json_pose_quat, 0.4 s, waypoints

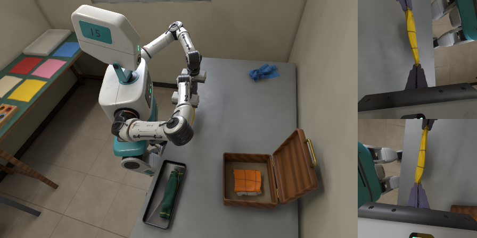R 315 -68 154, -7 2 -100, 95 -31 -8, 2. L 370 102 154, -7 2 -100, -95 31 7, 2. Base. Camera 380 -800 1052, -9 63 -77, 99 -3 -15
{"right": {"position": [0.315, -0.068, 0.154], "rotation": [0.031, -0.807, -0.589, 0.022], "gripper": 0.002}, "left": {"position": [0.370, 0.102, 0.154], "rotation": [0.021, 0.587, -0.809, -0.029], "gripper": 0.002}, "base": [0.000, 0.000, 0.000]}

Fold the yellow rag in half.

{"right": {"position": [0.290, -0.101, 0.156], "rotation": [0.037, -0.805, -0.591, 0.028], "gripper": 0.000}, "left": {"position": [0.343, 0.070, 0.156], "rotation": [0.031, 0.592, -0.804, -0.034], "gripper": 0.000}}
